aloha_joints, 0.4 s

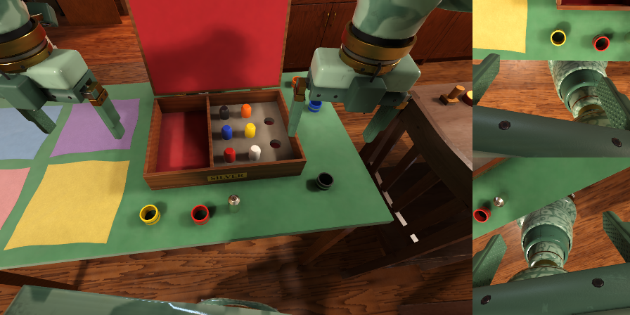R joints 115 35 -93 116 -109 110 -135, 395 -118 314, -1 0 -100, 0 -100 0, 110. L joints 141 64 -122 128 142 -104 91, 363 281 313, 0 0 -100, 0 -100 0, 110. Torso joints 332. Base. Head 6 54. Camera 140 7 578, 58 6 -81, 10 -100 0
[2.465, 1.120, -2.126, 2.241, 2.484, -1.819, 1.590, 1.00, 2.001, 0.615, -1.616, 2.030, -1.902, 1.926, -2.354, 1.00, 0.332, 0.000, 0.000, 0.000, 0.100, 0.951]

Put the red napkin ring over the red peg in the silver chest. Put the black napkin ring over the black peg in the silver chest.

[2.491, 1.151, -2.077, 2.276, 2.524, -1.872, 1.640, 1.00, 2.060, 0.623, -1.613, 2.073, -1.876, 1.920, -2.319, 1.00, 0.290, 0.000, 0.000, 0.000, 0.101, 0.951]
